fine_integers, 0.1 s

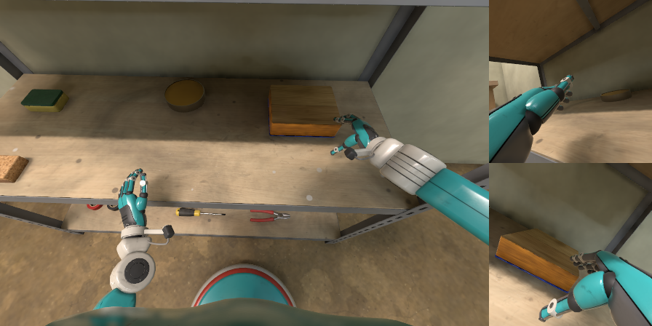R 439 -194 85, 39 42 -82, 92 -16 36, 63, tips 10 -8 81, 14 69 82, 3 70 83, -8 70 80, -19 69 68. L 317 206 52, 87 -16 -47, -46 -62 -64, 0, tips 43 -60 56, 19 -68 80, 4 -70 86, -11 -65 82, -28 -65 68. Head 2 60. Camera 159 2 436, 50 2 -87, 4 -100 0
43881,-19391,8478,-21678,-20115,-9259,6340,986,-766,8132,1392,6943,8211,262,6985,8272,-826,7007,8028,-1856,6865,6761,31742,20649,5178,-21537,11677,-14010,0,4297,-5952,5630,1856,-6770,8023,355,-6972,8611,-1103,-6534,8170,-2772,-6491,6834,354,10455

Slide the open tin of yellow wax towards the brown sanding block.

48466,-21813,10026,-22383,-21024,-7945,6340,982,-761,8133,1394,6941,8211,259,6984,8273,-830,7005,8029,-1858,6864,6762,34609,20412,5577,-20732,13264,-12686,1129,4541,-5751,5676,2025,-7614,7738,356,-8198,8188,-1272,-7667,7777,-2872,-6491,6734,351,10458
